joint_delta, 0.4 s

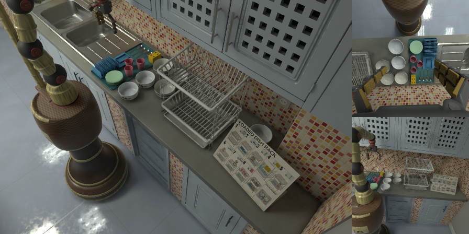R joints -3 -13 16 101 0 76 3, 445 22 478, 0 0 -100, 0 100 0, 132. Torso joints 296. Base. Camera -260 -1282 1424, 43 44 -79, 71 -70 0

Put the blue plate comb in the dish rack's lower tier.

R500500497493500510500500 T473 B500500500
